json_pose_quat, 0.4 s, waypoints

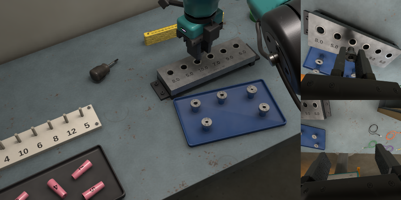R 644 -254 258, 0 0 -100, 0 -100 0, 94. L 759 -16 88, 0 0 -100, 0 -100 0, 23. Camera 261 459 747, 53 -34 -78, -61 -79 -7
{"right": {"position": [0.644, -0.254, 0.258], "rotation": [0.000, -1.000, 0.000, 0.000], "gripper": 0.094}, "left": {"position": [0.759, -0.016, 0.088], "rotation": [0.001, -1.000, -0.001, 0.002], "gripper": 0.023}}

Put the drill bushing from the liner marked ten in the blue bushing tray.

{"left": {"position": [0.679, 0.006, 0.109], "rotation": [0.001, -1.000, 0.000, 0.001], "gripper": 0.000}}
